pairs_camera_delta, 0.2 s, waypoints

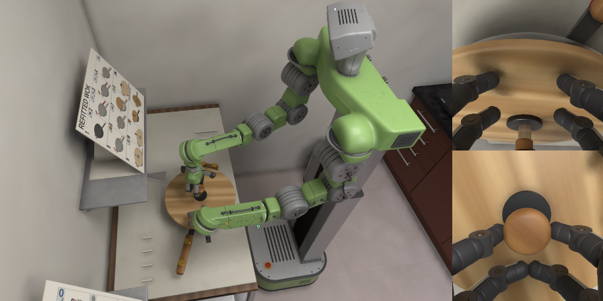R -130 159 1355, -2 63 78, -21 76 -62, 35, tips 18 -25 147, 18 25 147, -18 7 141, -18 -6 141. L -94 272 1310, -11 14 98, -98 13 -13, 49, tips 18 33 146, 18 -33 146, -18 -33 147, -18 33 147. Base. Camera 1327, 2 -63 -78

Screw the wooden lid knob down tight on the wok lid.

R: position x=+1 y=-2 z=+4 rotation rx=-0.4 ry=+12.0 rz=+14.8 grip=-15 thumb thumb_x=+1 thumb_y=+19 thumb_z=-7 index index_x=+0 index_y=-27 index_z=-10 middle middle_x=+0 middle_y=-6 middle_z=-3 ring ring_x=+0 ring_y=+6 ring_z=-3 | L: position x=+1 y=+3 z=+6 rotation rx=+0.3 ry=-0.3 rz=+0.2 grip=+3 thumb thumb_x=+1 thumb_y=+0 thumb_z=+0 index index_x=+0 index_y=-3 index_z=+2 middle middle_x=+0 middle_y=+0 middle_z=+0 ring ring_x=+0 ring_y=+0 ring_z=+0 | base forward=+0 left=+0 turn_left=+0.0
